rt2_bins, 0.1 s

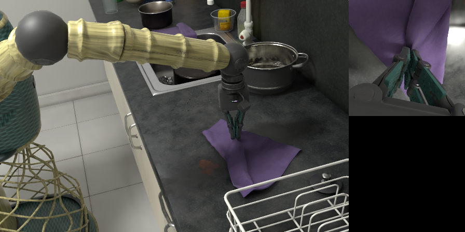R 768 -552 933, 1 1 -100, -96 28 -1, 3. Camera 383 -1527 1677, 18 82 -54, 96 -27 -10

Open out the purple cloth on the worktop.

0 124 128 137 128 128 133 254
